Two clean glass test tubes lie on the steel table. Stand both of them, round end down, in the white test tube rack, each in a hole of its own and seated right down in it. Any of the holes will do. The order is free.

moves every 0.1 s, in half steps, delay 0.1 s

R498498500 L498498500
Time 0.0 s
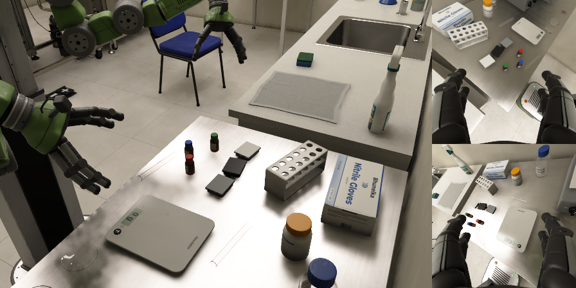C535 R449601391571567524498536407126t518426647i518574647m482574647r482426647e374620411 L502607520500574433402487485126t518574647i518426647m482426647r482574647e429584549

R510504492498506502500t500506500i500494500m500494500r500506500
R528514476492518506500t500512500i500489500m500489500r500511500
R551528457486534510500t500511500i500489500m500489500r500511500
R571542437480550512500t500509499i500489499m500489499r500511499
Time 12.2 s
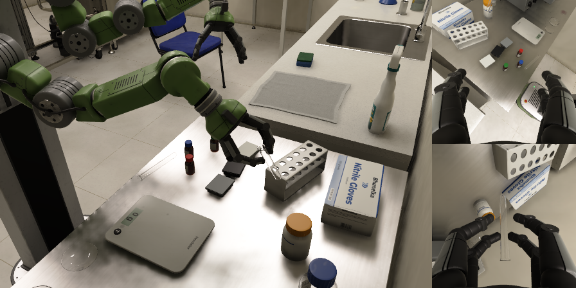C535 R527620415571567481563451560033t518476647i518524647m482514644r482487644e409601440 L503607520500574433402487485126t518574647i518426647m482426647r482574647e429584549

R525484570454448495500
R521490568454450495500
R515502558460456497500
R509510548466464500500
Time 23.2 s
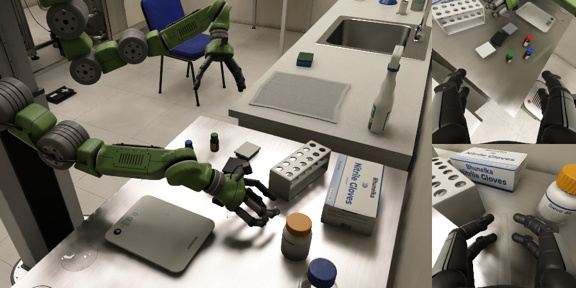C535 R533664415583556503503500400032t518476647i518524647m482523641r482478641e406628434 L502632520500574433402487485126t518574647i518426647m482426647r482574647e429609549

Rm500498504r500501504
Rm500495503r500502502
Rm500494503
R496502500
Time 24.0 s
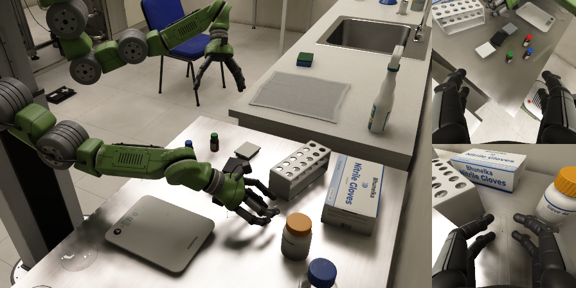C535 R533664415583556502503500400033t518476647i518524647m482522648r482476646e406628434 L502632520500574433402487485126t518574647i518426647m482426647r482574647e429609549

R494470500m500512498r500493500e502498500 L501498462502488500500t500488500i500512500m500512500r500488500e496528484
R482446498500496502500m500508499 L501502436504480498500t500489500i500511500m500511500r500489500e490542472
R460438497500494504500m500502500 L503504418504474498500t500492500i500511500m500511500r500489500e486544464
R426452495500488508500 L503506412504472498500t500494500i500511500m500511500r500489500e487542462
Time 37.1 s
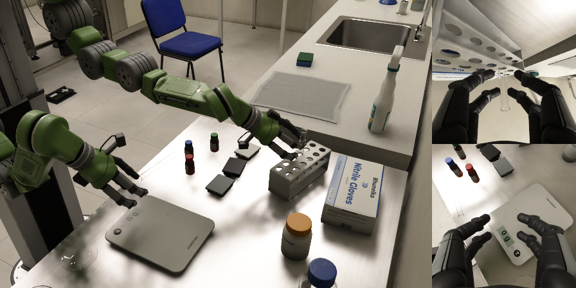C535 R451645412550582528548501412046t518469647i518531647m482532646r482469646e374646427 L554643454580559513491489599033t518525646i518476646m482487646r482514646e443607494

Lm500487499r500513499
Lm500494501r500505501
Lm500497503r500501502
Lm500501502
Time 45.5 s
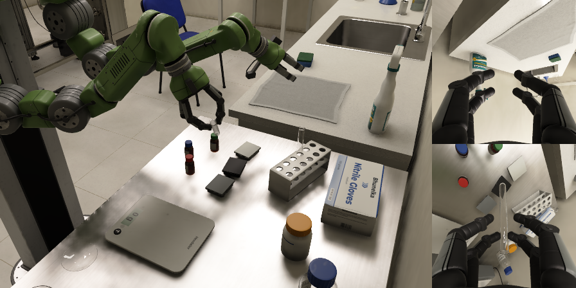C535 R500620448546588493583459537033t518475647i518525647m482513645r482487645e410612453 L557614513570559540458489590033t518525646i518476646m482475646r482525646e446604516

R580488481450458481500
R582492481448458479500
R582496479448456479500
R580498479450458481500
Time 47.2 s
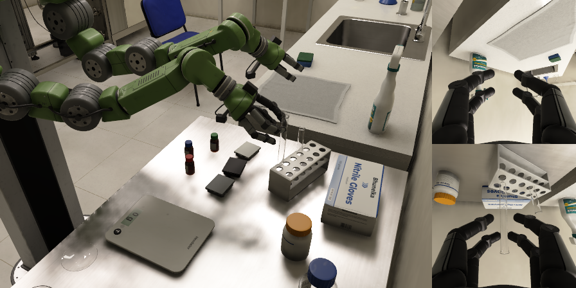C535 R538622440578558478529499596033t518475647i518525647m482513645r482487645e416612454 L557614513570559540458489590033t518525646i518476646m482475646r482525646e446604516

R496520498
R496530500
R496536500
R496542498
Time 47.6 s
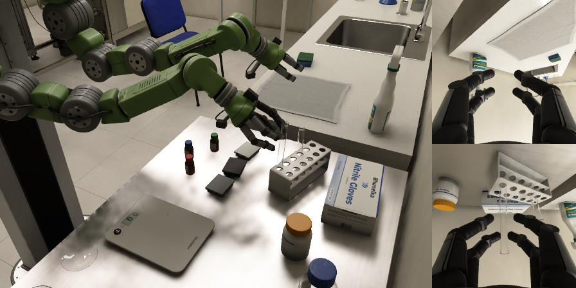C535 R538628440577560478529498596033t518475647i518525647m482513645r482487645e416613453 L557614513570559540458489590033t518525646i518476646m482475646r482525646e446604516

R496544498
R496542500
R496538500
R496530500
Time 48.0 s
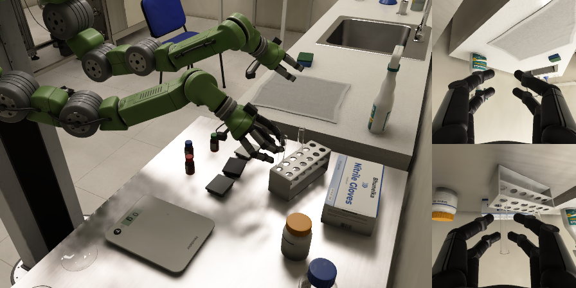C535 R538638440577560478529498596033t518475647i518525647m482513645r482487645e414617453 L557614513570559540458489590033t518525646i518476646m482475646r482525646e446604516

R496520500
R496512498
R496506498
hold
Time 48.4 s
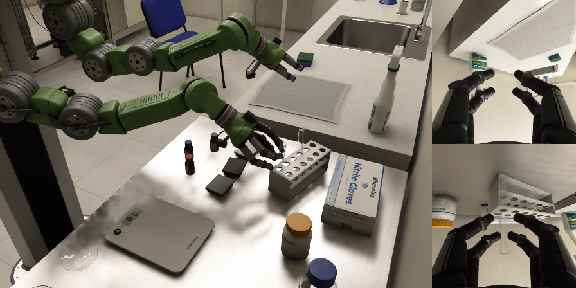C535 R538642440577560478529498596033t518475647i518525647m482513645r482487645e413619453 L557614513570559540458489590033t518525646i518476646m482475646r482525646e446604516

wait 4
R494496500
hold
hold
hold
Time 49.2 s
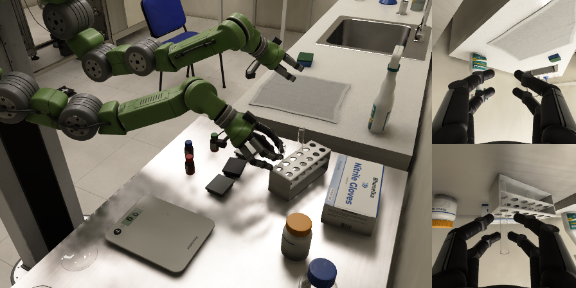C535 R538642440577560478529498596033t518475647i518525647m482513645r482487645e413619453 L557614513570559540458489590033t518525646i518476646m482475646r482525646e446604516

Rm500512499r500488499
Rm500510498r500490498
Rm500509497r500491497
Rm500510500r500490500
Rm500505502r500496502
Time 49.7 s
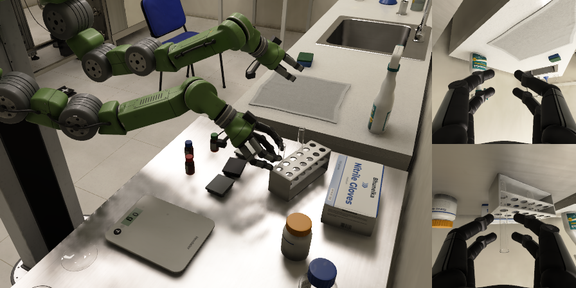C535 R538642440577560478529498596033t518475647i518525647m482522643r482478643e413619453 L557614513570559540458489590033t518525646i518476646m482475646r482525646e446604516

Rm500502503r500498503
Rr500502503
hold
Rm500499501
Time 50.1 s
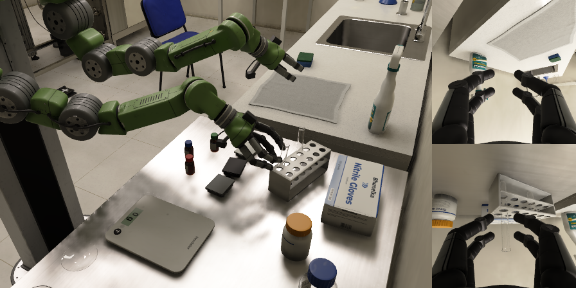C535 R538642440577560478529498596033t518475647i518525647m482526646r482474646e413619453 L557614513570559540458489590033t518525646i518476646m482475646r482525646e446604516

hold
hold
R488484502t500494500i500506500m500505500r500494500
R478468504t500490500i500510500m500510500r500489500
R466448508r500490500
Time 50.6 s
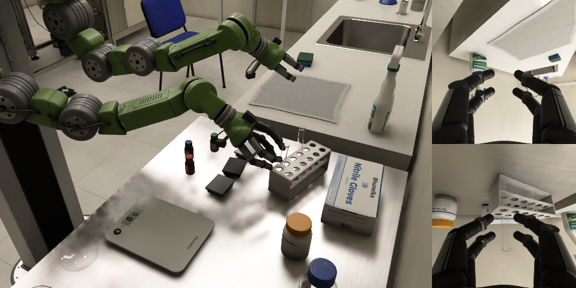C535 R537641440577560478529498596035t518474647i518525647m482526647r482475647e413620454 L557615513570559540458489590033t518525646i518476646m482475646r482525646e446604516

R456430511i500506500
R446410513t500498500
R440398513
R442402511
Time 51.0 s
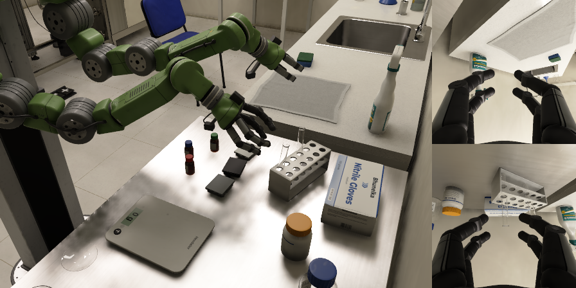C535 R529627442577559478529498596053t518466647i518534647m482534647r482465647e410623455 L557614513570559540458489590033t518525646i518476646m482475646r482525646e446604516

R452418507
R464440504
R474460502
R486478502
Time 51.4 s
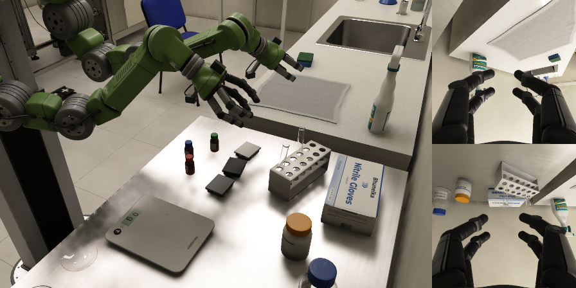C535 R519609444577559478529498596053t518465647i518534647m482535647r482465647e410620456 L557614513570559540458489590033t518525646i518476646m482475646r482525646e446604516

hold
R496498500
hold
hold
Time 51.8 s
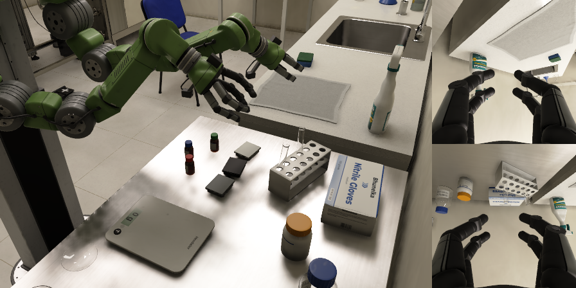C535 R517607444577560478529498596053t518465647i518534647m482535647r482465647e410619456 L557614513570559540458489590033t518525646i518476646m482475646r482525646e446604516

hold
hold
hold
hold
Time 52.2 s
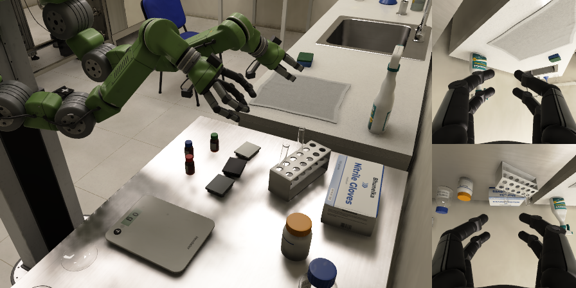C535 R517607444577560478529498596053t518465647i518534647m482535647r482465647e410620456 L557614513570559540458489590033t518525646i518476646m482475646r482525646e446604516

hold
hold
hold
hold
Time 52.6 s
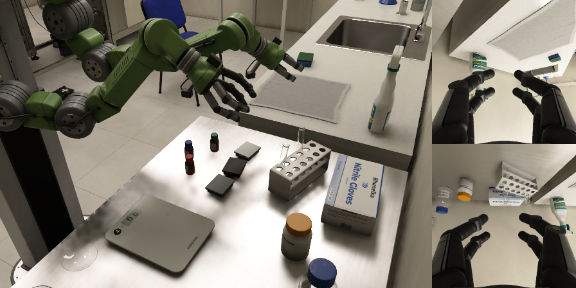C535 R517607444577560478529498596053t518465647i518534647m482535647r482465647e410620456 L557614513570559540458489590033t518525646i518476646m482475646r482525646e446604516

done
